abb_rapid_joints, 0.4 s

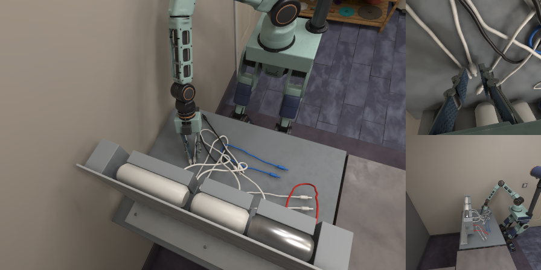R joints 55 53 33 109 -16 8 -44, 553 -168 38, 42 18 -89, -38 92 0, 26. Torso joints 356. Base. Camera 858 149 948, -38 -30 -87, -40 90 -14
MoveAbsJ [54.8,52.9,33.1,109.2,-16.3,8.4,-43.5], vmax, fine, tool0;
g_MoveTo 25.7;
Set_torso [355.9];
Set_base [0.0,0.0,0.0];

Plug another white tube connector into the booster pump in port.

MoveAbsJ [52.4,52.9,31.2,110.9,-16.0,5.5,-42.3], vmax, fine, tool0;
Set_base [0.2,0.0,0.0];
